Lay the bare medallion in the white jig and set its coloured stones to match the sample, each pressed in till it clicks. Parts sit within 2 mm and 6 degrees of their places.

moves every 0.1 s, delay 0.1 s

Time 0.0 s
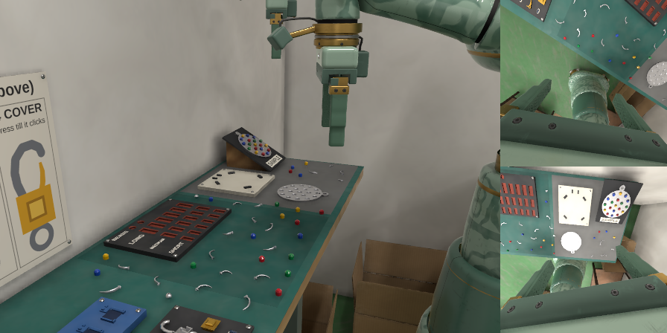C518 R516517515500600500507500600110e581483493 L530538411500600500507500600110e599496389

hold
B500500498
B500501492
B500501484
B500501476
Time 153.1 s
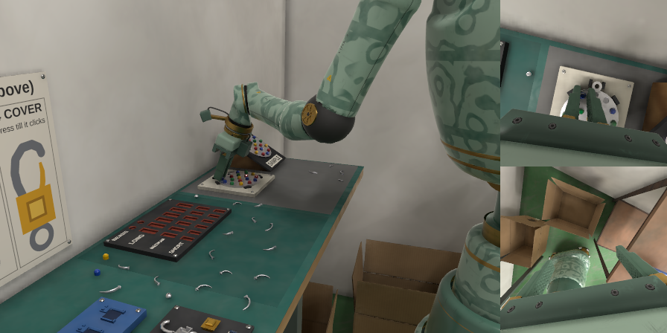C518 R662561561500600500597500523110e659530493 L479590511465592515539499592013e534538440

L501501499
L501495499
L500488497
L494485488
L489486475
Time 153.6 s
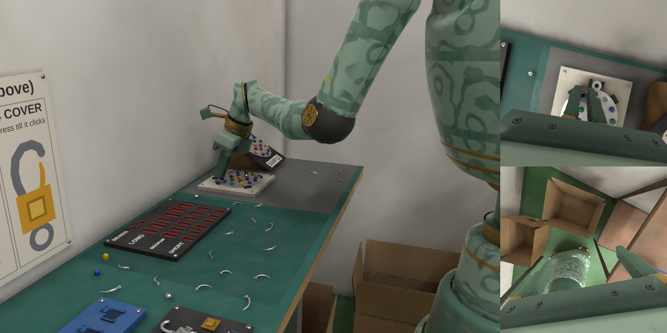C518 R661561561500600500597500523110e659530493 L478587510465592515539499592013e535538438

L484489462e493501471
L481493454e492499464
L479497451e492497462
L479499451
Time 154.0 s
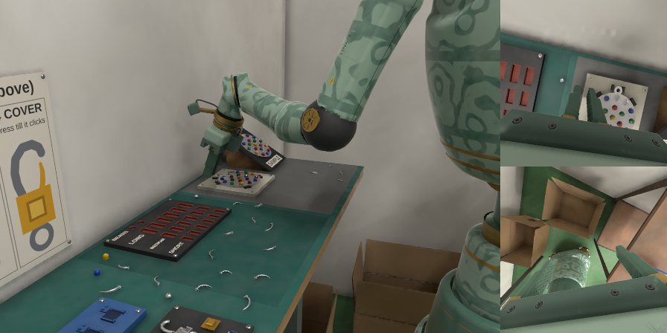C518 R661561561500600500597500523110e659530493 L471583493465592515539499592013e532538423

L479500451
L479500450
L479500450
L479499450
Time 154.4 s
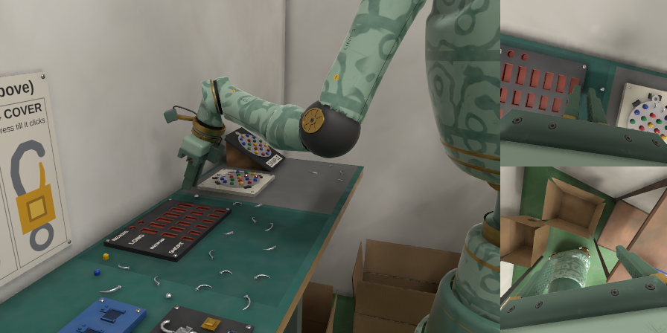C518 R661561561500600500597500523110e659530493 L462583472465592515539499592013e530535408

L479500450
L479500451
L480500451
L480499450
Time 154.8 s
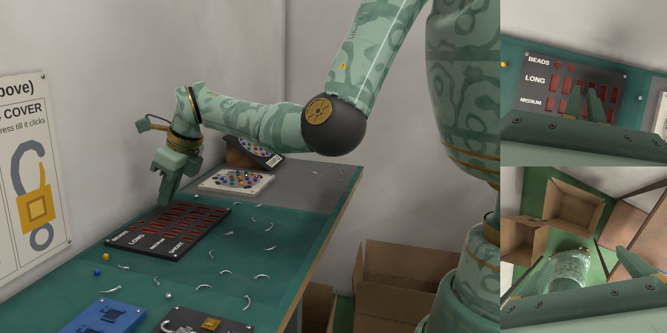C518 R661561561500600500597500523110e659530493 L453583451465592516539499592013e529529395

L480499450
L479500451
L479500451
L480501451
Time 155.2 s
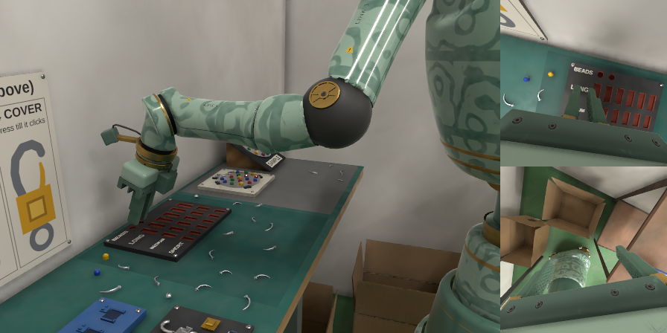C518 R661561561500600500597500523110e659530493 L444583429465592516539499592013e527523387

L482506455
L484511461
L489513471
L492511481
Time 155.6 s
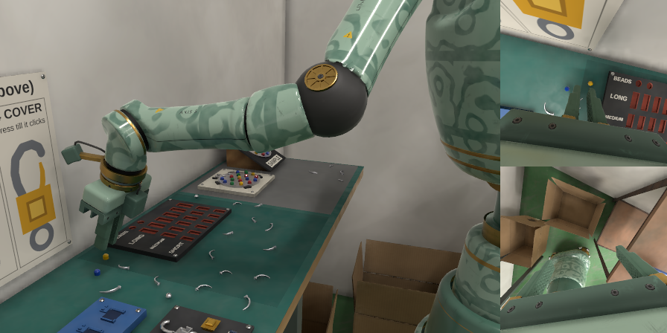C518 R661561561500600500597500523110e659530493 L436587411465592516539499592013e523520385

L496507490
hold
hold
L501500500
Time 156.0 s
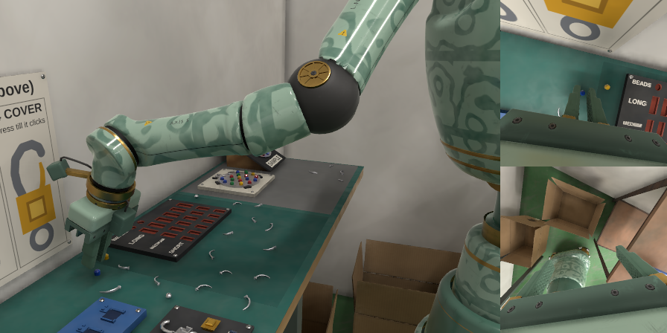C518 R661561561500600500597500523110e659530493 L434589407465592516539499592013e523520385

L501501500500500500504
L500505501
L499509501
L499509500
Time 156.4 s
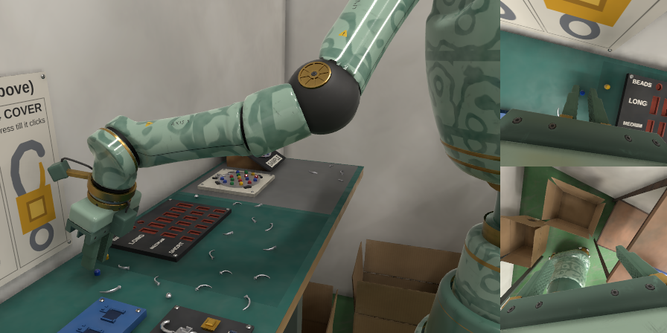C518 R661561561500600500597500523110e659530493 L434591408465592516539499592017e522520387

L499507500
L500504500
hold
hold
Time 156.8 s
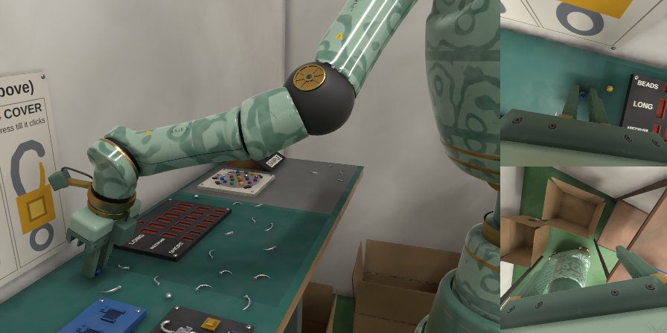C518 R661561561500600500597500523110e659530493 L434594408465592516539499592017e522521388

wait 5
L499499500500500500483
hold
L500500500
hold
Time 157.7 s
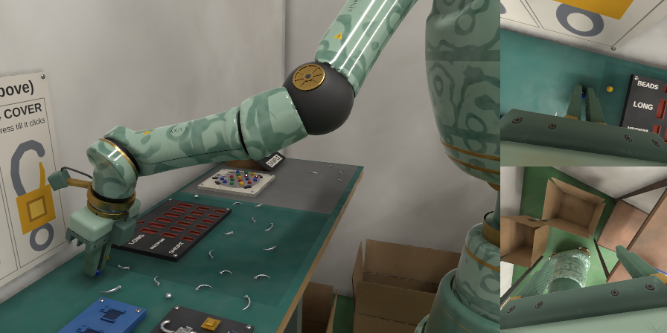C518 R661561561500600500597500523110e659530493 L434594408465592516539499592008e521521388

L501496500
L500489500
L502483506e504500495
L507480516
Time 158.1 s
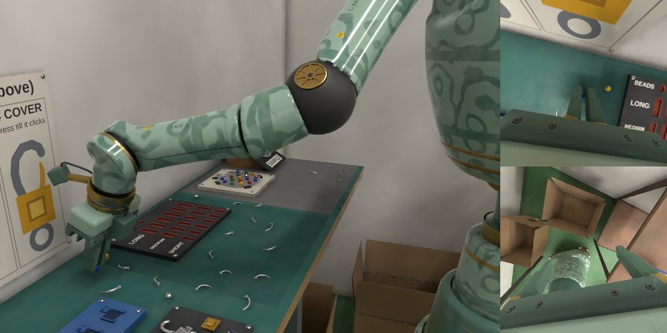C518 R661561560500600500597500523110e659530493 L434590409465592516539499592008e523520386

L513482528
L517487540
L519492547
L521497549500500499500
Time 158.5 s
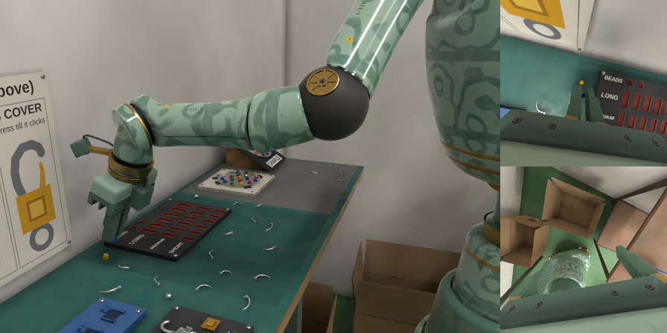C518 R661561561500600500597500523110e659530493 L441584424465592515539500592008e526523386

L521499549
L521500549
L522500549
L522500549e504514525
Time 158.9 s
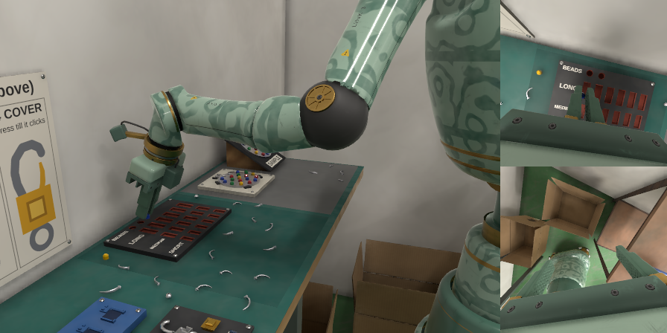C518 R661561561500600500597500523110e659530493 L450583445465593515538500592008e528528393

L521499550
L521500549
L521500549
L521500549
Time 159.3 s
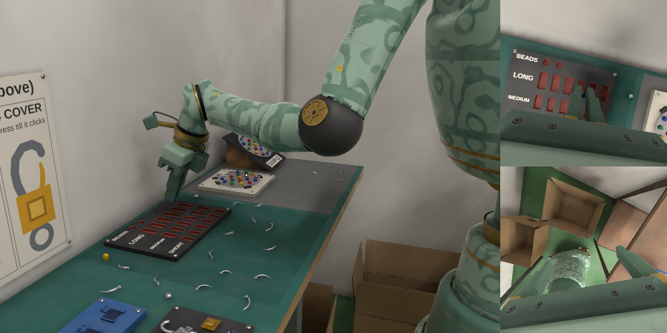C518 R661561561501600500597500523110e659530493 L460583467465593515538500592008e529534406

L521499549
L521499549
L521500548
L521500548
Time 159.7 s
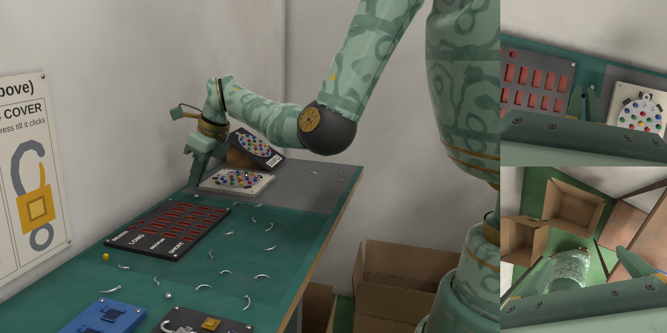C518 R661561561501600500597500523110e659530493 L469583488465593515538500592008e531537421

L522500549
L522499549
L521501546
L519504542
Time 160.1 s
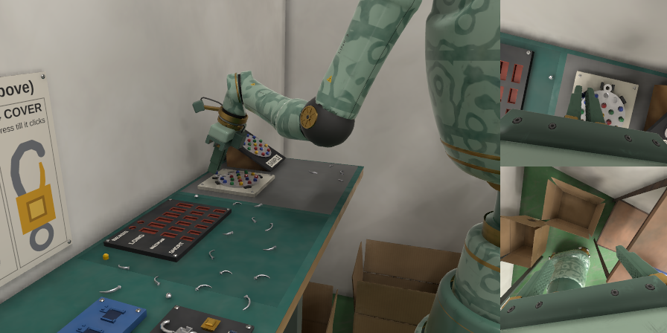C518 R661561561500600500597500523110e659530493 L478584509466593514538500592008e534538438

L515506535
L511507526
L507505516
L504502506
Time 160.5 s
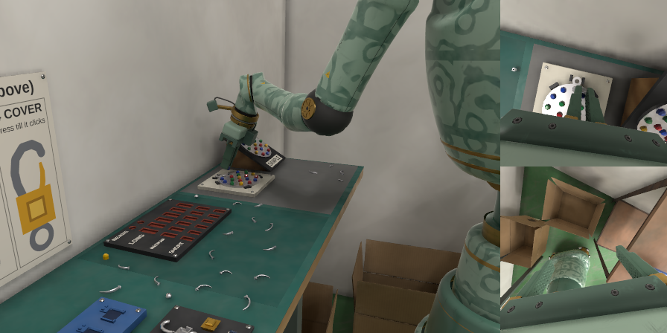C518 R661561561500600500597500523110e659530493 L483587521465593514538500592008e535536448

hold
hold
hold
L499505500
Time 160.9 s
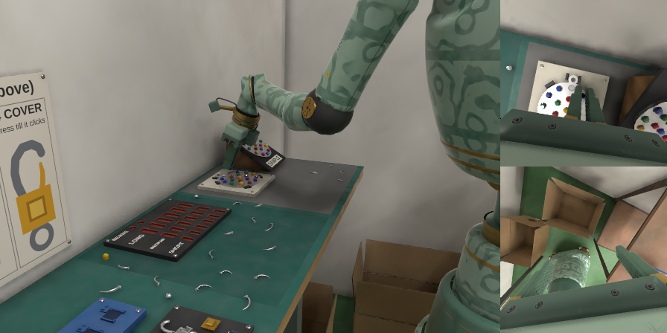C518 R661561561500600500597500523110e659530493 L483587521466593515538499592008e536536448

L499509500
L500509500
L500509500
L499510500
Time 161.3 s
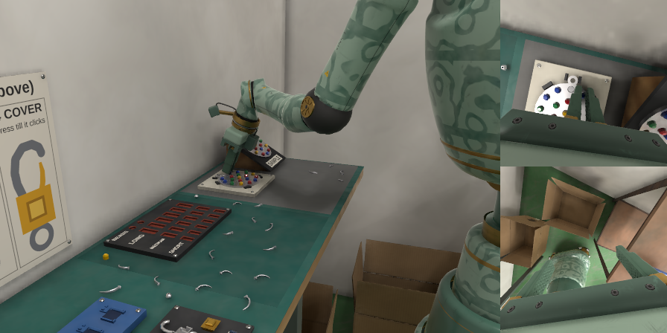C518 R661561561500600500597500523110e659530493 L483590521465593515538500592008e535536448

L499512500
L499508500
L500502499
L501501499
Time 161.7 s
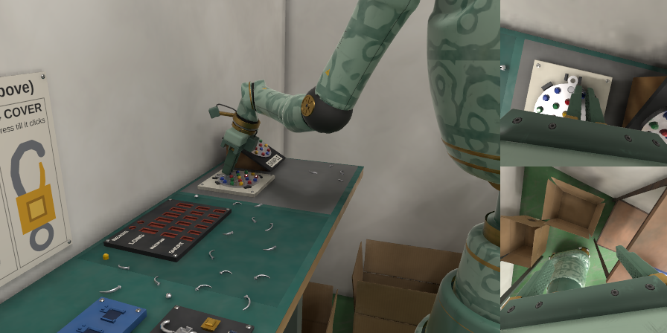C518 R662561560500600500597500523110e659530493 L483590521465593515538499592008e535536448

hold
hold
hold
L500501500500500500510
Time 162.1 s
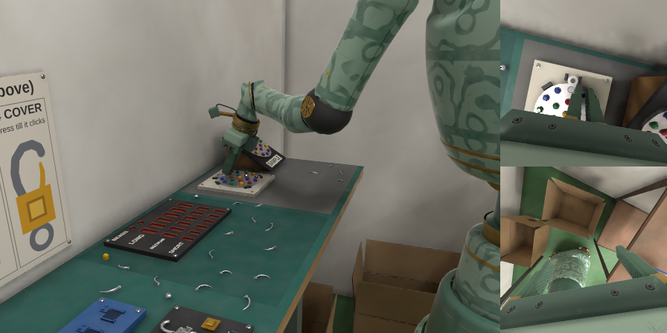C518 R661561561500600500597500523110e659530493 L483590521465593515538499592008e535536448

L500501500500500500505
hold
hold
L500500500
L500494500e497500498
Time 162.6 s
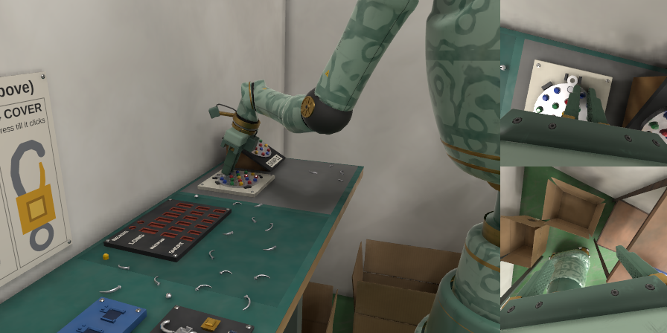C518 R662561561500600500597500523110e659530493 L483590521465593515538500592014e535536448

L499488498
L494485487
L488486475
L482490463
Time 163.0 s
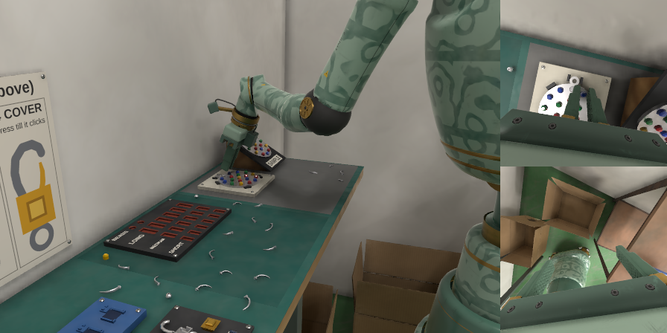C518 R661561561500600500597500523110e659530493 L481586518465593515538499592013e534537443

L479494455
L477497452
L476499452
L476499452
